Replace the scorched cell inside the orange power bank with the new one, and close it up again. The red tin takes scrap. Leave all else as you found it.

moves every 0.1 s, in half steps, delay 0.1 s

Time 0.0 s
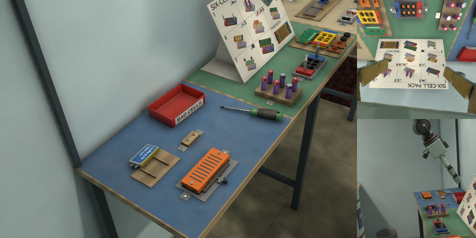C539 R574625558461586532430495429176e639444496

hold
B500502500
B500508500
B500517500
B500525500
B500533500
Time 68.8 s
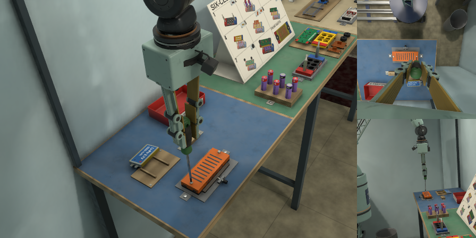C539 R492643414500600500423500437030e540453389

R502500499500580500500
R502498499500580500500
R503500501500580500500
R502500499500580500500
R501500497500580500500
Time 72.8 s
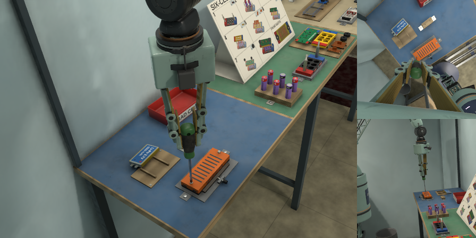C539 R493645412500600499595500530030e538454389

R503504503501418502500
R503504501501418502500
R501504502500418500500
R500504500502416499500
R501504502500418500500
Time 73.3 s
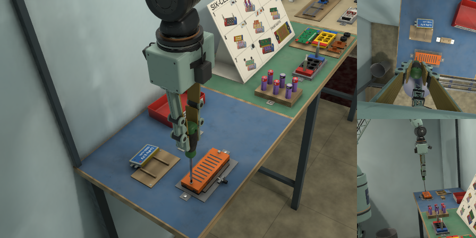C539 R493645413500600500547500588030e539454389

R501504502500418500500
R501504502500418500500
R499504503500418500500
R501504502501418502500
R499504503500418500500
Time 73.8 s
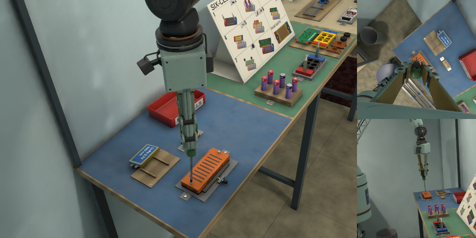C539 R493645413500600500473500596030e539454390

R501504502501418502500
R497504499502418499500
R497504503500418500500
R496504502500418500500
R500504500501416502500
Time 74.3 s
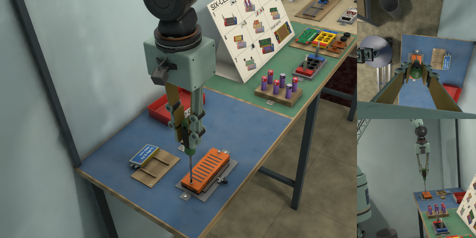C539 R493645414501600500414501551030e538454390

R500504500501418502500
R500504500501418502500
R498504501500418500500
R498504501500418500500
R498504501500418500500
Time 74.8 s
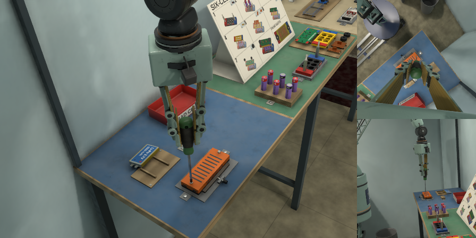C539 R492645414500600500403500477030e539454390

R498504501500418500500
R500504496503428501500
R497504497502458499500
R497504499
hold
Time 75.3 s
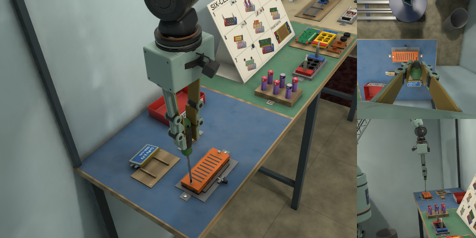C539 R492645414500600500430500428030e538454390

hold
R500496500
R500488500500504500500
R500488500500532500500
R501494502500564500500
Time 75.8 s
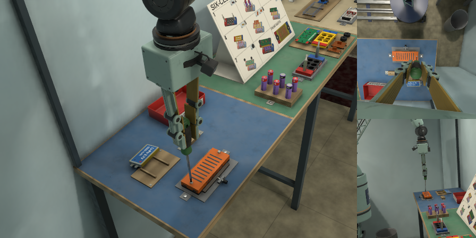C539 R492643414500600500427500431030e539453389

R501500502500580500500
R504500500500582500500
R503498501500580500500
R502500499500578500500
R504500498500578500500
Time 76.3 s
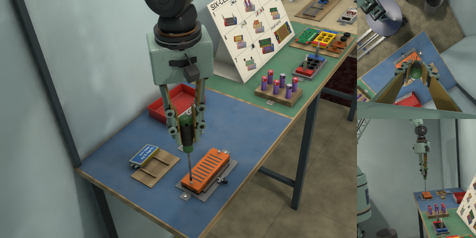C539 R492643414500600500400500499030e540453389

R502500499500580500500
R502498499500582500500
R501500497500580500500
R503500497500580500500
R501500497500580500500
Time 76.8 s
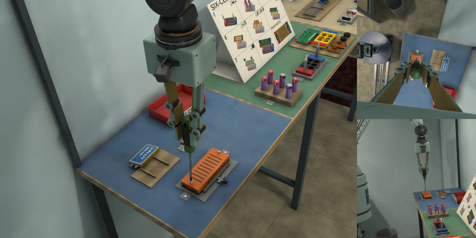C539 R493643414500600500427500568030e540453389

R503500501498580501500
R503500501498580501500
R501500497500582500500
R500498496500580500500
R501498497500580500500
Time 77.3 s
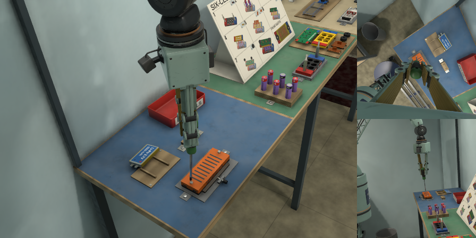C539 R493643413500600500495500600030e540453389

R498500496500580500500
R496500495500580500500
R496500500499580498500
R499498498500580500500
R500500500498582501500
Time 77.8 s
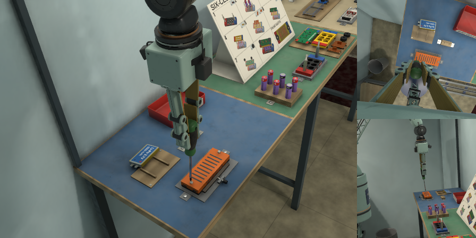C539 R493643413500600500565500576030e540453389

R497500499500580500500
R496500500500580500500
R497500499500580500500
R498498501500580500500
R496500502500580500500
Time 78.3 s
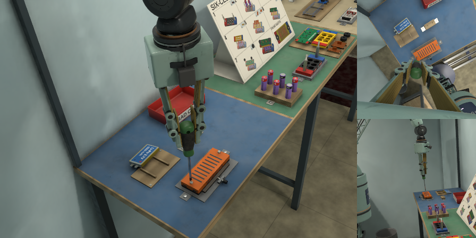C539 R492643412500600500600500510030e539453388

R497500499500580500500
R498500501500580500500
R500500500501582502500
R498500501500578500500
R498506501500552500500
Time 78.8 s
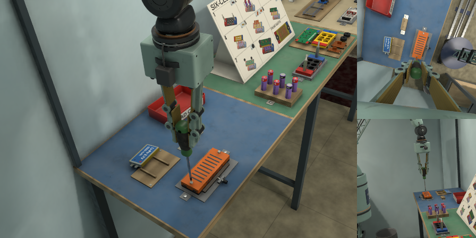C539 R492643412500600500578500438030e539453388

R499514503
R500514500500476500500
R502506499500440500500
R504504498501424502500
R502504499500420500500
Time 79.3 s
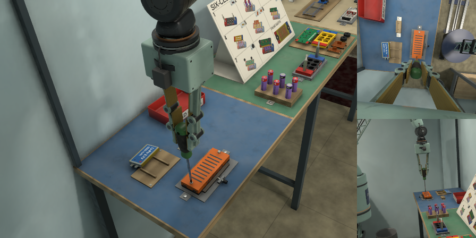C539 R492645412500600500586500448030e538454389

R503504501500418500500
R503504501500418500500
R504504500501418502500
R500504500502418499500
R500504500502418499500
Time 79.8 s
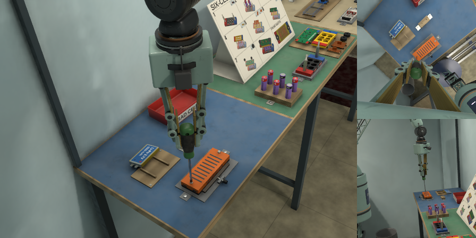C539 R493645412499600499598501521030e538454390

R500504500502416499500
R504504500501418502500
R501504502500418500500
R503504501500418500500
R503504501500418500500
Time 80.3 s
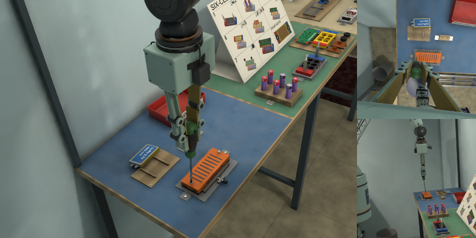C539 R493645413500600500555500584030e539454389

R501504502500418500500
R502504504500418500500
R501504502500418500500
R501504502500418500500
R500504500502418499500
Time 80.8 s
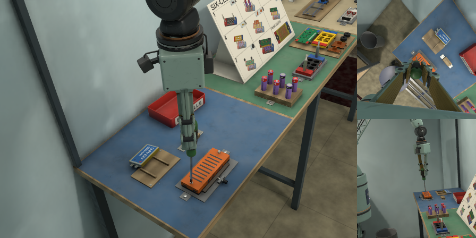C539 R493645413500600500482500598030e539454390

R500504504500418500500
R499504503500418500500
R499504503500420500500
R499504498503420501500
R501504502501418502500
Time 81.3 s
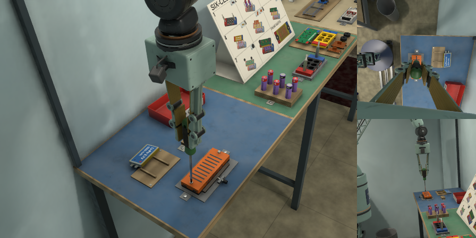C539 R493645414500600500419500559030e539454390

R496504502500418500500
R495504502499418498500
R498504496503418501500
R500504500501418502500
R497504499500418500500
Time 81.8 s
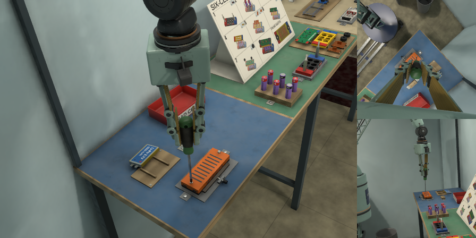C539 R492645414500600500401500486030e539454390

R496504500499418498500
R497504499500418500500
R501504497501440502500
R500504500500472500500
hold
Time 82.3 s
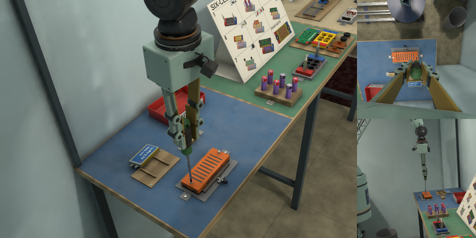C539 R492645414499600500430499429030e538454390

R500504500
hold
R499498498
R498490501
R500486500500522500500
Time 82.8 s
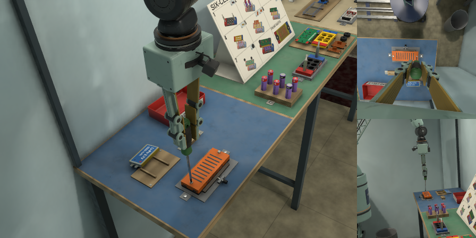C539 R492644414500600500431500428030e539454390

R501492502500556500500
R503498501500576500500
R501500502499580498500
R504498500500580500500
R503500501500580500500
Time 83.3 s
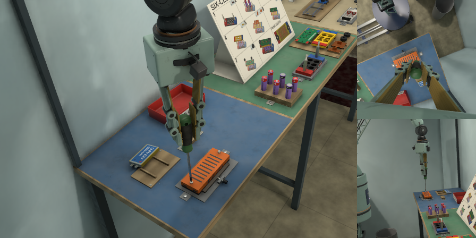C539 R492643414500600500403500478030e540453390

R502500499500580500500
R504500498500580500500
R504500498500580500500
R504500498500580500500
R499500498499580498500
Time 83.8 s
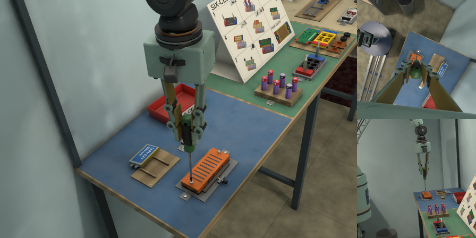C539 R493643414500600500414500551030e540453390

R499500498499580498500
R503500497500580500500
R502500499500580500500
R501498497500580500500
R500500496500580500500
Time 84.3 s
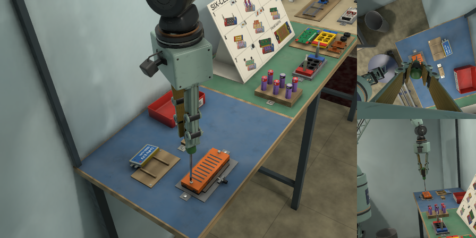C539 R493643414500600500473500596030e540453389

R500500496500580500500
R499500498500580500500
R497498499499580498500
R500498496500582500500
R499500498500582500500
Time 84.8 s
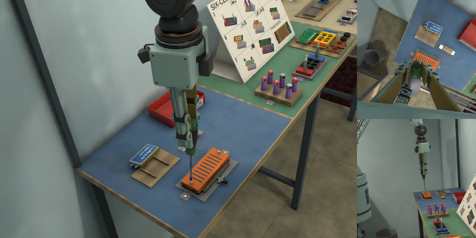C539 R493643413501600500547500588030e540453389

R497500499500580500500
R497500497500580500500
R497500497500580500500
R498500501500580500500
R499500503498580501500
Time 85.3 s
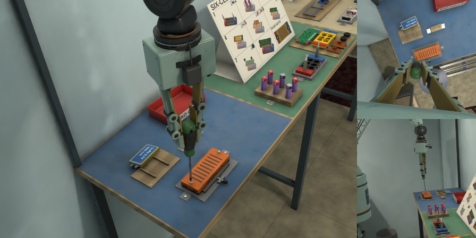C539 R492643412500600500595500531030e539453389

R497500499500580500500
R498498501500580500500
R496500502500580500500
R497500503500582500500
R496500502500582500500
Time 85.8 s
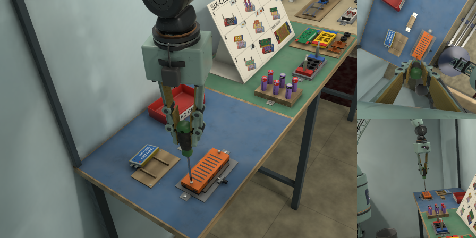C539 R492643413500600499590500456030e539453389

R498504501500564500500
R500512500500532500500
R500514500500494500500
R500508500500454500500
R504504498501428502500
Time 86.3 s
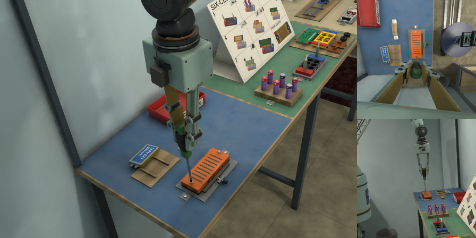C539 R491645413500600499573499432030e538454390

R504504498501418502500
R501504497502416499500
R501504497502416499500
R501504502500418500500
R504504500501418502500
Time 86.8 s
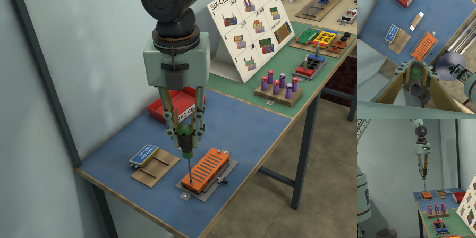C539 R492645412501600500600499501030e538454389

R504504500501418502500
R502504499503418501500
R502504504500418500500
R502504504500418500500
R503504501501418502500
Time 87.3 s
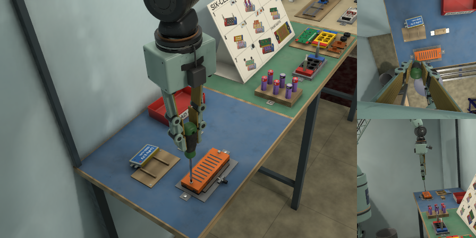C539 R493645413501600499572500570030e539454390

R503504503501416502500
R500504504500416500500
R500504504500418500500
R498504501502418499500
R500504500503418501500
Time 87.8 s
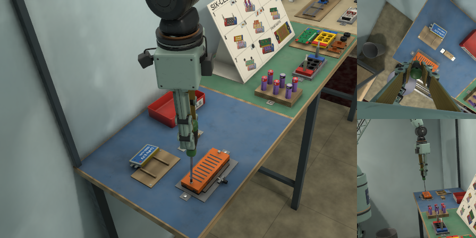C539 R493645413500600499503501600030e539454390

R499504503500418500500
R499504503500418500500
R499504503500418500500
R501504502501416502500
R501504502501418502500
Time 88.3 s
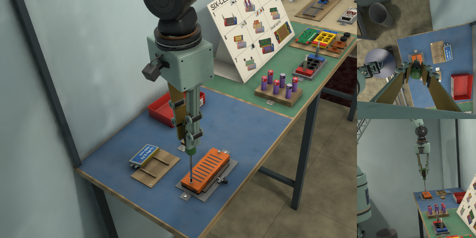C539 R493645414500600500433501574030e539454390

R496504502500418500500
R496504500502418499500
R496504502500418500500
R499504498501418502500
R499504498501418502500
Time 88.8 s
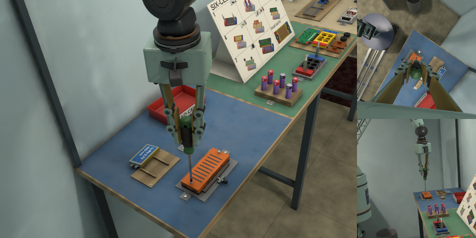C539 R492645414501600500400501507030e538454390

R497504499500418500500
R494504501499416498500
R497504499500416500500
R501504497501428502500
R501504497501460502500
